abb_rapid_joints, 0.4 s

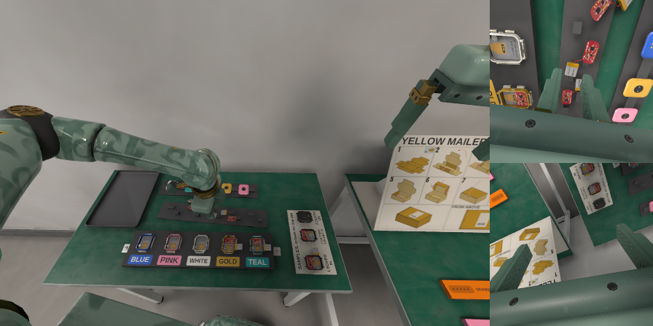R joints 129 48 -95 111 -107 124 -159, 410 -212 399, 0 0 -100, 0 100 0, 110. L joints 88 42 -112 114 93 -80 12, 403 178 56, 2 0 -100, 100 3 2, 25. Torso joints 329. Base. Camera 147 17 584, 66 15 -74, 22 -98 0
T_ROB_R: MoveAbsJ [128.5,48.0,-94.8,110.8,-107.0,124.0,-159.1], vmax, fine, tool0;
T_ROB_R: g_MoveTo 110.0;
T_ROB_L: MoveAbsJ [88.5,41.8,-111.6,114.2,93.1,-80.2,12.3], vmax, fine, tool0;
T_ROB_L: g_MoveTo 25.0;
Set_torso [329.3];
Set_base [0.0,0.0,0.0];

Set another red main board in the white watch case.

T_ROB_L: MoveAbsJ [88.1,41.7,-111.6,114.0,92.6,-80.0,11.9], vmax, fine, tool0;
Set_base [-0.1,0.1,0.0];
